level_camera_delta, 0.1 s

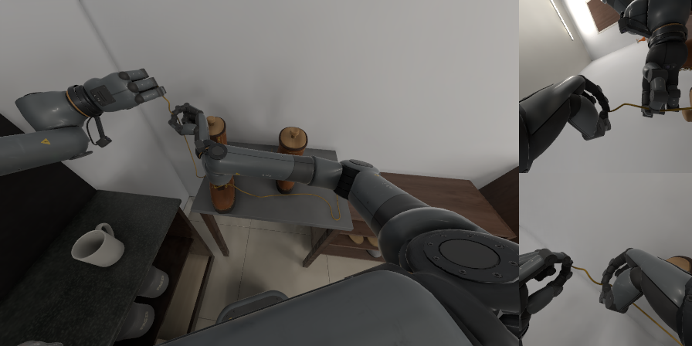R -254 276 459, -94 -21 29, 33 -23 92, 0, tips 18 40 108, 24 50 109, 6 45 65, -13 42 58. L -250 192 446, 50 11 86, -81 39 43, 0, tips 16 -40 108, 24 -51 110, 6 -45 65, -13 -42 58. Base. Camera 629, 0 76 65, 100 0 0

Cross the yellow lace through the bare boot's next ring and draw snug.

R500495500500500500500t501504498i500495498m500500500r500499500 L492503486509500494501t501508500i501491499m500500506r500501505 B500500500
